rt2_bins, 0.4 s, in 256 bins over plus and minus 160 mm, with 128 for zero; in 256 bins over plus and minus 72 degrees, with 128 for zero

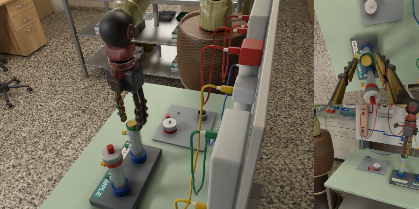R 631 -508 212, 0 -1 -100, 64 77 0, 51. Base. Camera 1240 -523 734, -77 12 -62, 21 97 -8

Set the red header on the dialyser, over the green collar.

0 97 161 126 128 128 128 118 128 128 128
